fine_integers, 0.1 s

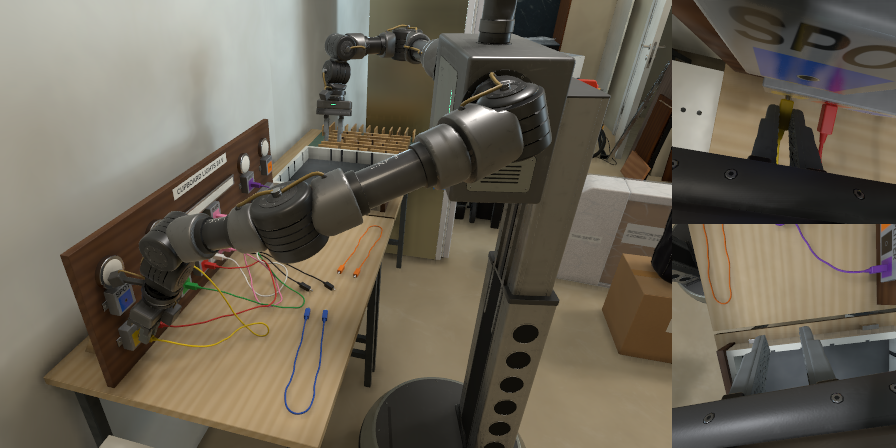R 400 -469 1102, 4 27 -96, 99 -12 1, 32. L 738 286 916, 41 -9 -91, -21 -98 0, 12. Base. Camera 299 962 1572, 6 -87 -49, -100 -6 0
39989,-46861,110231,-22024,-19575,-3137,3183,73838,28564,91596,30050,-3137,6680,1183,0,0,0

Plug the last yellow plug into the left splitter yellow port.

40207,-46961,110115,-22013,-19557,-3105,3183,75350,28248,91579,30005,-3090,6917,0,0,0,0
